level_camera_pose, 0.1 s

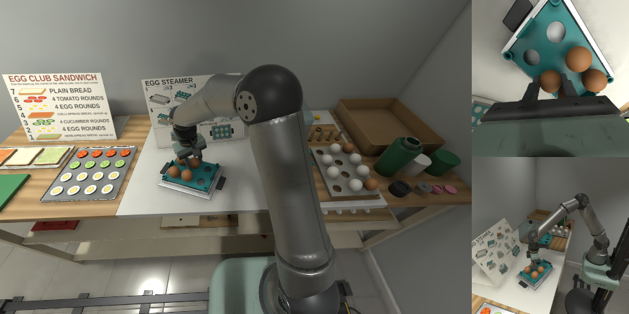R -167 571 461, 0 100 0, -82 0 -58, 41. Base. Head -2 49. Camera 626, 0 76 65, 100 0 0
R458643365500600500418500442041 B500500500 E500500

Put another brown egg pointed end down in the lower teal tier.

R458643365500600499418500442056 E499500
